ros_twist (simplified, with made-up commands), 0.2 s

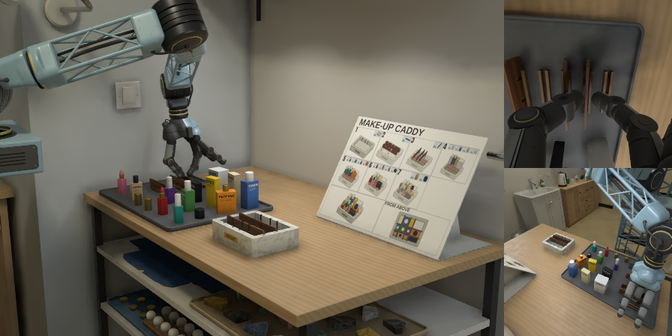R 685 227 57, 9 1 -100, 99 8 9, 9, tips 0 -17 176, 30 123 158, 0 15 178, -30 123 158. Camera -156 -1680 544, 48 85 -22, 87 -50 -1

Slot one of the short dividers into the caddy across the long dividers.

twist: {linear: {x: -0.001, y: 0.001, z: -0.041}, angular: {x: 0.00, y: 0.00, z: 0.00}}
gripper: {position: 0.008}
thumb: {thumb_x: 0.000, thumb_y: 0.000, thumb_z: 0.000}
index: {index_x: 0.000, index_y: 0.000, index_z: 0.000}
middle: {middle_x: 0.000, middle_y: 0.000, middle_z: 0.000}
ring: {ring_x: 0.000, ring_y: 0.000, ring_z: 0.000}
